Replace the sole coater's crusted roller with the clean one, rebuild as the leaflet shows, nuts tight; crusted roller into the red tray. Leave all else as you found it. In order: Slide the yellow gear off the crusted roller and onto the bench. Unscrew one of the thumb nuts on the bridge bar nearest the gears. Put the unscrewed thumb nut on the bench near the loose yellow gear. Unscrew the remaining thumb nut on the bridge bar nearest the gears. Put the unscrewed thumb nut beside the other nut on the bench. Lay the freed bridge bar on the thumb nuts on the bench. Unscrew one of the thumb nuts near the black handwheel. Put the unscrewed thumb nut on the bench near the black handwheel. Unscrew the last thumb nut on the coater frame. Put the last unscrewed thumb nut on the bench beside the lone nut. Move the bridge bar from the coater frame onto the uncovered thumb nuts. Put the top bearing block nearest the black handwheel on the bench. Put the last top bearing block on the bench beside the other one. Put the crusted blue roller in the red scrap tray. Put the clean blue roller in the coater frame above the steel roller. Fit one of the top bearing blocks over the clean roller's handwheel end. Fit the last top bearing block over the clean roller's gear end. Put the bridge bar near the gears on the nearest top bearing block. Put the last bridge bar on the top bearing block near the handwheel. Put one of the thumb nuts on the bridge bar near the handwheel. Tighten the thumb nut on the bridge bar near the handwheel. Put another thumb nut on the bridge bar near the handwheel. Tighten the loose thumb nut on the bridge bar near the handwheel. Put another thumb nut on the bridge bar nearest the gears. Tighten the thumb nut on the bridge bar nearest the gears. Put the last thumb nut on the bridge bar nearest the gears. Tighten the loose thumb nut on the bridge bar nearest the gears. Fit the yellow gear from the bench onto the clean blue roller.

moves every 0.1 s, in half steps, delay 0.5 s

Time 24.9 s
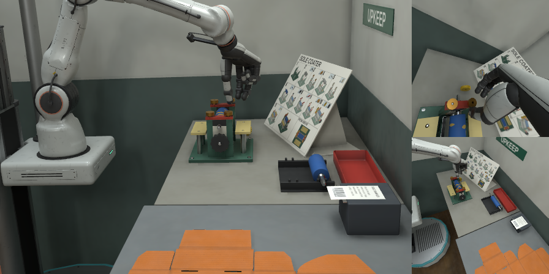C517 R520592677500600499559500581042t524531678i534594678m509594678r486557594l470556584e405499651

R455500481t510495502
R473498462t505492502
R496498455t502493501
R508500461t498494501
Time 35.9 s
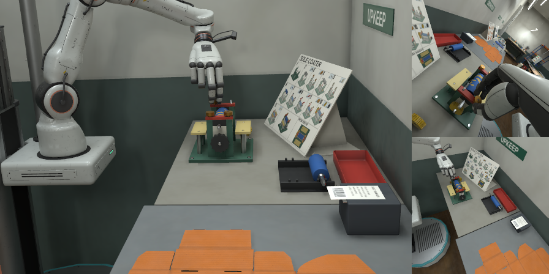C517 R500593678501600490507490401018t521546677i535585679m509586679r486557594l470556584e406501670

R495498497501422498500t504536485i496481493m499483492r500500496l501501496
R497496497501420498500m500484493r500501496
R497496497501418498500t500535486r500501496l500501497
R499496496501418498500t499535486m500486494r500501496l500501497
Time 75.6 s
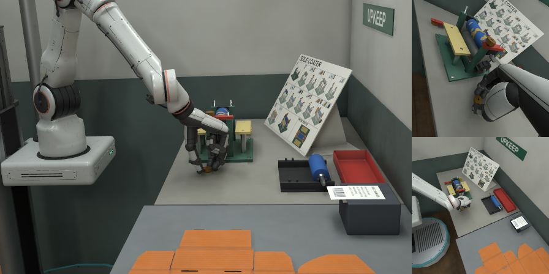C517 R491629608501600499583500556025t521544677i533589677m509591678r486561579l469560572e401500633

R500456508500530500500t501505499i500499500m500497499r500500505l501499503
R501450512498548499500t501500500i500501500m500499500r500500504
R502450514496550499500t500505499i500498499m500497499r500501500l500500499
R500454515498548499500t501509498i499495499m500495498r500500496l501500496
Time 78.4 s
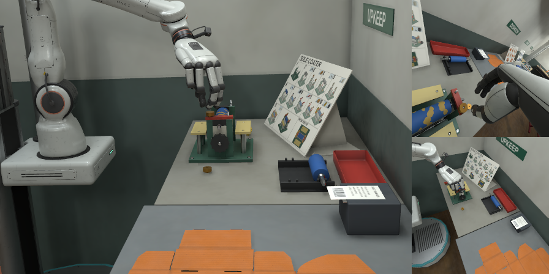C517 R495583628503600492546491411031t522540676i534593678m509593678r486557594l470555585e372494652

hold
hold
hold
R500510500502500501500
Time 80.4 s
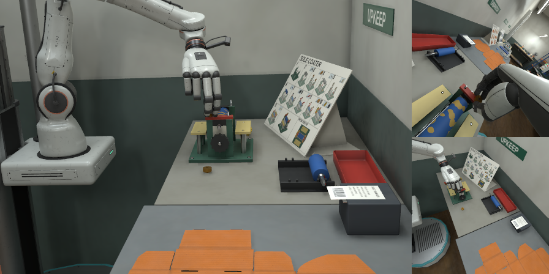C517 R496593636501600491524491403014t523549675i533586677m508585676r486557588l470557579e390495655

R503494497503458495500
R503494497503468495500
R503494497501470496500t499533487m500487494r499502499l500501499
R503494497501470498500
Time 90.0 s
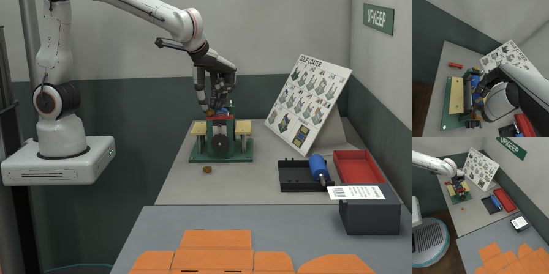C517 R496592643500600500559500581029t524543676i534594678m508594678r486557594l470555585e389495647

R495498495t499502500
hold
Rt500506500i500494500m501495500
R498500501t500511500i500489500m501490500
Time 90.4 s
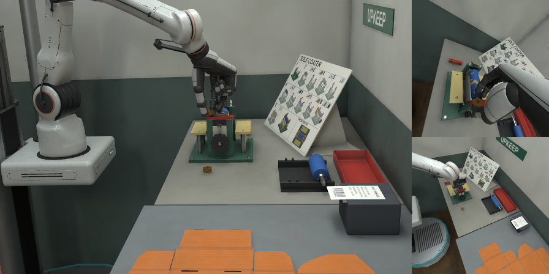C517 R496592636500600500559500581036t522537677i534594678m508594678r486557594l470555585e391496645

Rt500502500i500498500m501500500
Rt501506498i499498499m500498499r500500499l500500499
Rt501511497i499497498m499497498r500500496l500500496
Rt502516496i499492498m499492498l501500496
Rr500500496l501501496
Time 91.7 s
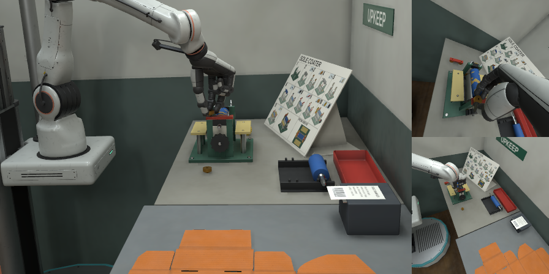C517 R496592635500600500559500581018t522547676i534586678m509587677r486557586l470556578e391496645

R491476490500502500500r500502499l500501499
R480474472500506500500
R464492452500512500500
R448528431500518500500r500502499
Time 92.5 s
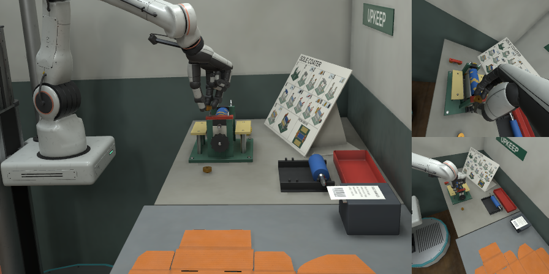C517 R493587631500600500562500579018t522548676i534586678m509587677r486560580l469559573e388495646

R478612473496520501500
R488594487496516501500
R492570494498512501500t500506498i499497499m500497499
R496544499498506499500t500499500i500499500m500499500
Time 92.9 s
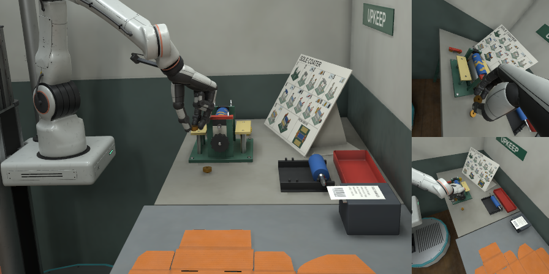C517 R482602615501600501573499568018t522548676i534586678m509587677r486561580l469559573e385495645

R500520500i500501500m500501500
R501506502t500499500i500502500m500502500
Rt500499500i500503500m500503500
Rt500498500i500503500m500503500
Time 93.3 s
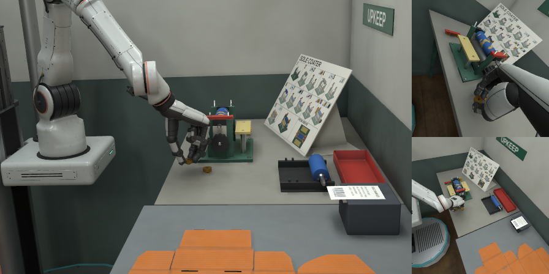C517 R478624610499600501582500557018t522548676i534586678m509587677r486561580l469559573e391497639

Rt500494500i500506500m500505500r500497504l501498503
Rt500494500m500505500r500496505l501497505
Rr500497509l501497508
R501500502r500499506l500499505
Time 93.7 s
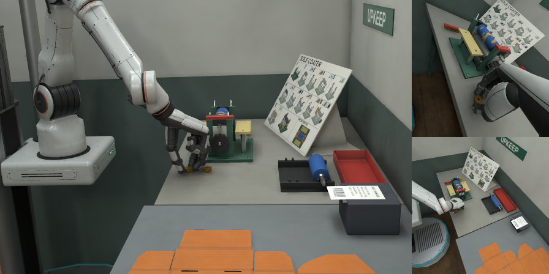C517 R478629609500600500583500556022t521545676i534588678m509589678r486561580l469559573e393497637

Rl500500503
Rr500500503l501500502
Rt500499500r500500503l501500502
Rr500500503l501500502
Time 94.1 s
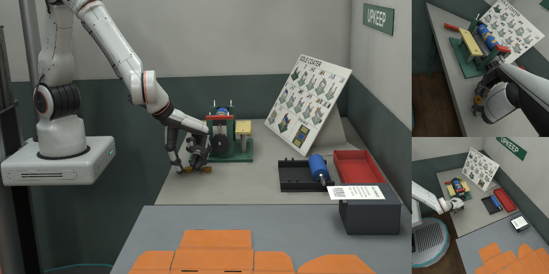C517 R478629609500600500583500556033t521540676i534594678m509594678r486558584l469557576e393497637

R498496501r500500503l500500503
R498484501
R500466500500502500500t500496500i500504500m500504500
R502438501500510500500t500490500i500510500m500509500
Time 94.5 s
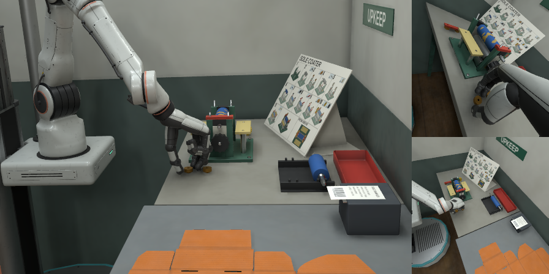C517 R478629610500600500583500556035t521539676i534594678m509595678r486557590l470556581e393497637

R503414505500520500500t500486500i500515500m500514500
R508394512500528500500t500483500i500517500m500516500
R516384521500530500500t500483500i500517500m500517500
R532386535500530500500t500484500i500515500m500515500
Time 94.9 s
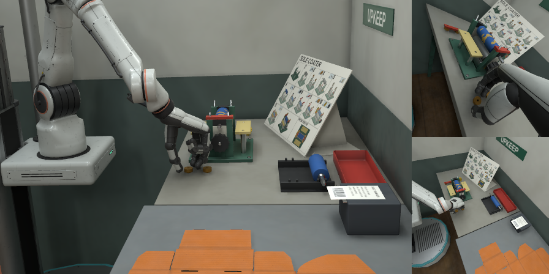C517 R478627610500600500583500556036t521538676i534595678m509595678r486557594l469556585e392497638

R546396548501530502500
R560420560501530502500
R568444569500530500500
R572478574499528498500
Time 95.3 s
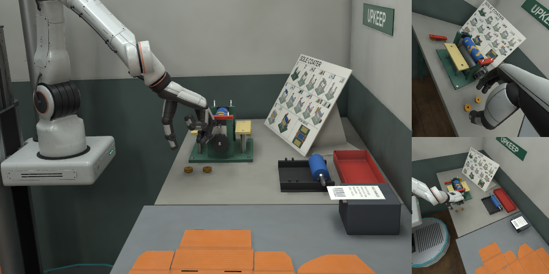C517 R479607611501600500591499541070t521521676i534613678m509612678r486557594l469556585e381494647

R569510572499526498500
R549528551501520498500
R521532523501510496500
R502524506
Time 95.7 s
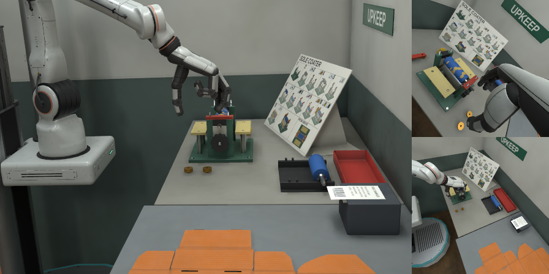C517 R490587623499600500598501519095t521508676i534625678m509624678r486557594l469556585e370494655

hold
hold
hold
hold
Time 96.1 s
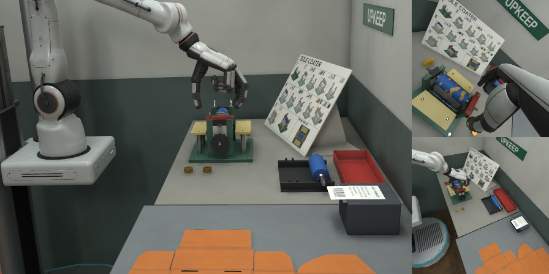C517 R503588635499600499600501502095t521508676i534625678m509624678r486557594l469556585e374494653

hold
hold
R498500499
hold
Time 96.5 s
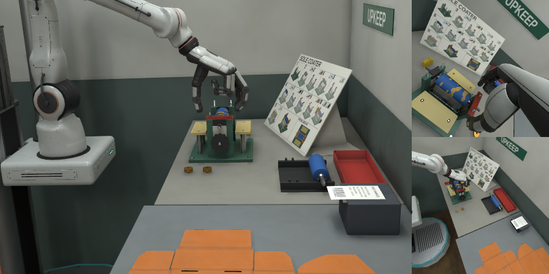C517 R503590636501600499600499502095t521508676i534625678m509624678r486557594l469556585e374494653

hold
R500508500
R502516499501500502500
R502522499
R499520498
R498518499
R500514500
R500508500
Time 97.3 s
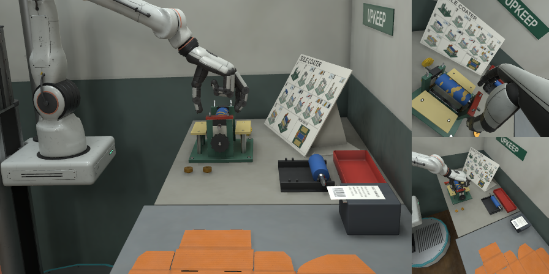C517 R503591636501600499600499502095t521508676i534625678m509624678r486557594l469556585e374494653

hold
R498500499
Rt500506500i500496500m500497500
Rt500511500i500491500m500492500
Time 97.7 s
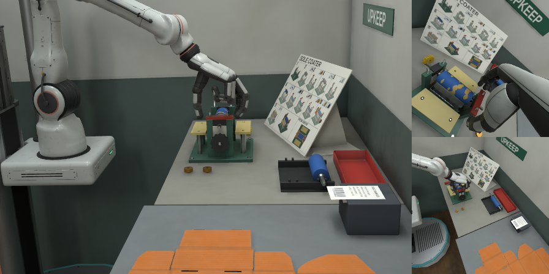C517 R503596636500600500600500502095t521508676i534625678m509624678r486557594l469556585e376494652

R498498501t500514500i500487500m500488500
Rt500513500i500488500m500488500
Rt500501500i499500500m500499500
Rt501507500i499501500m500497499r500500498l501500498
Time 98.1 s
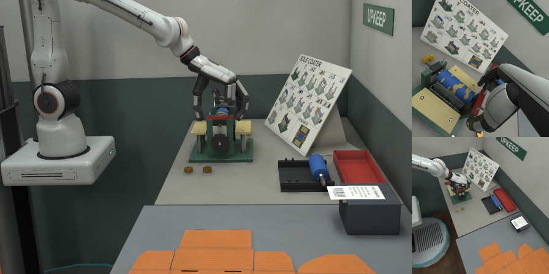C517 R503597636500600500600500502095t521508676i534625678m509624678r486557594l469556585e377494652

Rt501513499i499499500m500494498r500500496l501501496
Rt501515499i500496500m500492499r500500496
Rt501516499i500494500m500490499r500500496l501501496
Rt501516499m500489499r500500496l501501497
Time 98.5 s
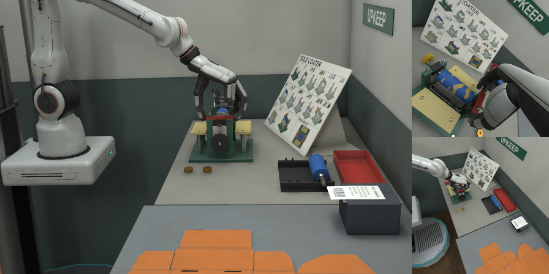C517 R503597636500600500600500502076t521517676i534611678m509617679r486557594l469556585e377494652

Rr500500496l501501497
Rr500501496l500500497
Rr500501496l500500497
R500498500m500489498r499501496l500501497
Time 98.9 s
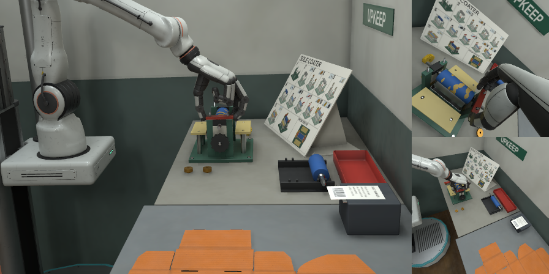C517 R503597636500600500600500502074t521518676i533610678m509618678r486557590l470557581e377494652

R500486500
R500472500r499501497l500501497
R499458496
R493450489
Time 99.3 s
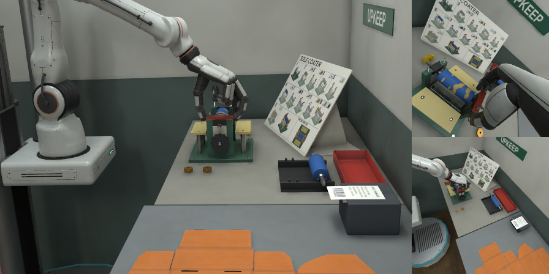C517 R503597636500600500600500502072t521519677i533607678m509618678r486558585l470557577e377494652

R473456462t499515498m500488498r500502499l500501499
R451474434
R441508419
R442546422
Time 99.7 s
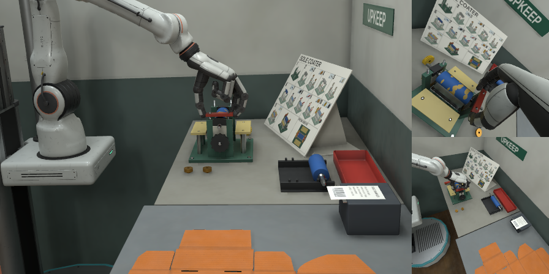C517 R503594636500600500600500502072t522519677i533607678m509618678r486559581l469559573e376494652

R449582435
R462602450
R475612467
R482612478498502501500
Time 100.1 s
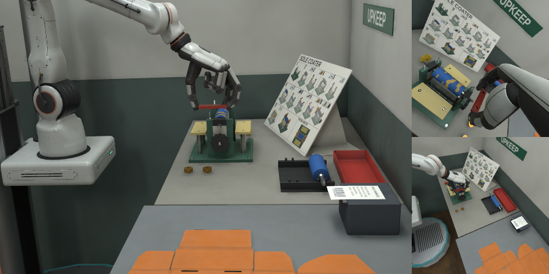C517 R496587626501600500600499502072t522520677i533607678m509619678r486560580l469560572e370494654

R488598487
R494578493t499510499m500490498
R498552499t500503500m500497500
R498528501t500499500i500501500m500501500
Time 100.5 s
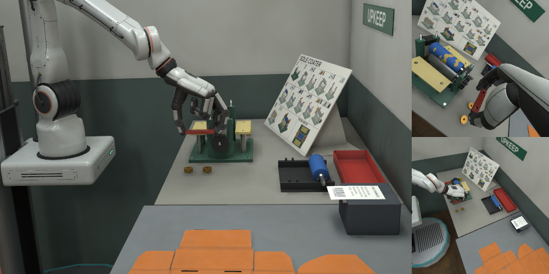C517 R486605613500600500600500502072t522520676i533607678m509619678r486560580l469560572e372494654

Rt500499500i500502500m500501500
R499502502t500498500i500503500m500502500
Rt500498500i500503500m500502500
Rt500494500i500507500m500505500r500499502l500499502
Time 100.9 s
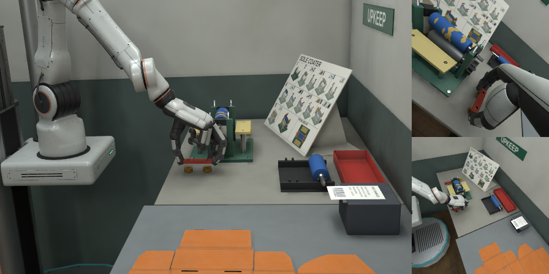C517 R484625610500600500600500501072t522520676i533607678m509619678r486560580l469560572e383495647

Rt500491500i500514500m500508500r500496504
Rm500505499r500498508l500498505
R500498500m500501499r500499506l501497508
Rt500499500m500497500r500500504l501499505
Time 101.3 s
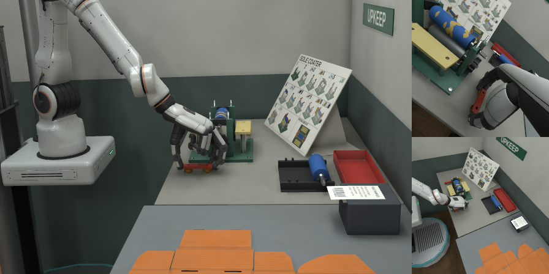C517 R484627610500600499600500501077t522518677i533609678m509622679r486560580l469560572e385495646

R501498502i501501500m500496500r500500503l500501504
Rr500500503l501500502
Rr500500503
Rr500500503l501499502
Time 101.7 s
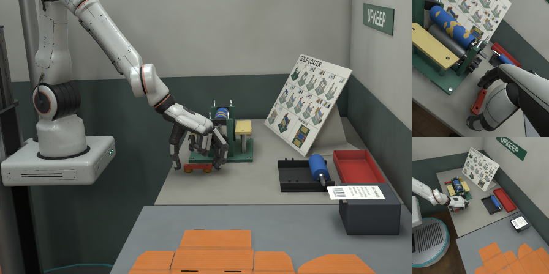C517 R484627611500600499600500501095t522509677i533623678m509629678r486557586l468558576e385495646

R499490498r500500503
R498476499l500499502
R498464501
R498464501r500500501
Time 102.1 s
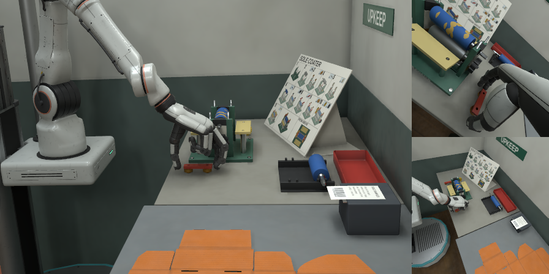C517 R485627611500600499600500501094t522509677i534624678m509625678r486557590l469557582e385495646

R500470500
Rl501500500
hold
hold
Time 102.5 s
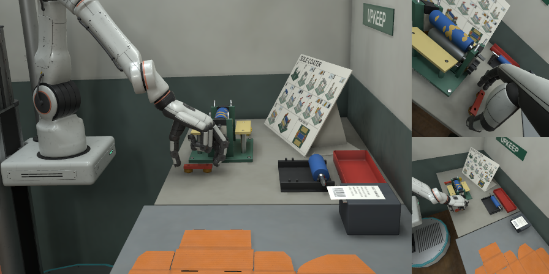C517 R484624611500600499600500501094t522509677i534624678m509624678r486557593l469556584e384495647

hold
hold
Rt500497501i498504501m499492498
Rt500490501i495512501m498469486
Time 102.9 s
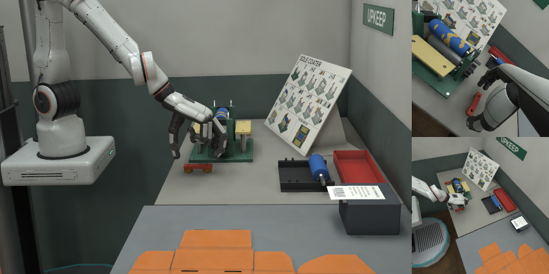C517 R484619611500600499600500501094t522509677i534624678m509624678r486557594l470556584e380494649

Rt500482500i492517500m498449461
Rt500481498i491515499m500450443
Rt500486497i493512497m504472447
Ri496506498m503490469
Rm500498488
Rm500500496
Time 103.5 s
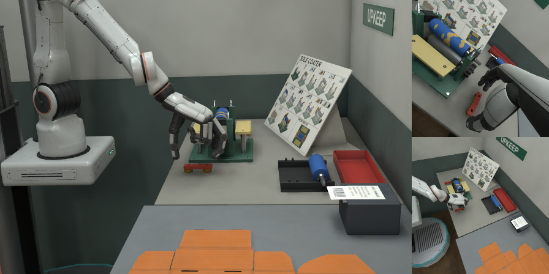C517 R485619611500600499600500501095t521504677i532630679m508612674r486557594l470556584e380494649

hold
R500496500500502500500t500510502i499490502m500500499
R500492500502508499500t500516502i499485502
R501486502504516499500t500517501i500484501
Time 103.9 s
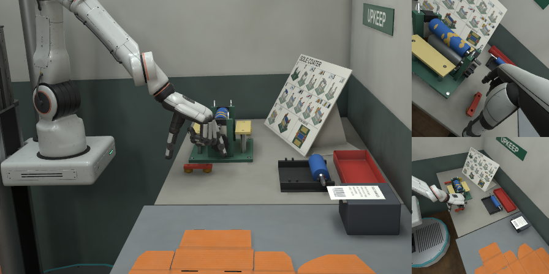C517 R485619611500600499600500501099t521485675i522648676m509562610r486557594l470556584e380494649

R503480505504526501500t500512500i500489500
R506478509506530500500t500511500i500489500
R509476510506532500500t500514500i500488500
R507478511505530503500t500513500i500489500
